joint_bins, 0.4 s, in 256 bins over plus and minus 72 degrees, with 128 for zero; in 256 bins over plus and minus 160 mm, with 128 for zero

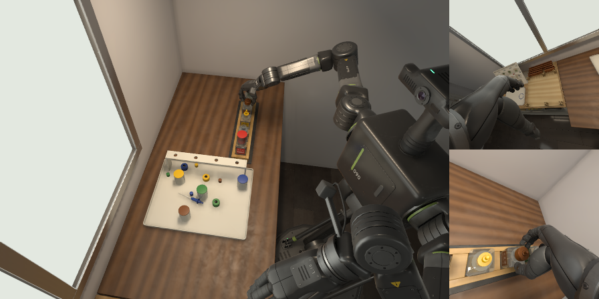R joints 91 120 -111 105 50 -48 63, 197 -687 128, -1 0 -100, 52 -85 -1, 39, tips 15 19 124, 24 74 125, 6 74 125, -10 40 66, -21 40 59. L joints 109 39 -54 87 73 -113 40, 477 234 561, 0 0 -100, -100 0 0, 96, tips 15 12 123, 21 -106 124, 4 -106 125, -13 -107 122, -28 -104 102. Torso joints 356. Base. Camera 618 339 1154, -17 -59 -79, -96 28 0

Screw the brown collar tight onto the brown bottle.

109 129 136 121 161 155 81 71 128 130 128 128 123 128 128 123 128 128 128 128 128 128 128 129 128 128 127 128 127 128 255 128 128 128 128 128 128 128 128 128 128 128 128 128 128 128 125 128 128 128
